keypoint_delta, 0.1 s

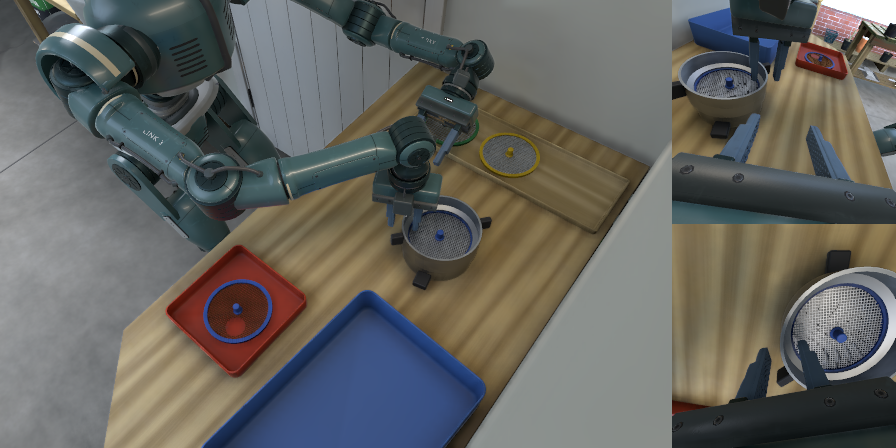R 80 799 554, -1 100 -1, 97 1 -24, 34. L 126 772 699, -53 44 -73, -81 -1 58, 58. Base. Camera 879, -5 82 57, 100 6 0

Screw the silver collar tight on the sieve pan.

R499480500493500503505500499 L500500500 B500500500
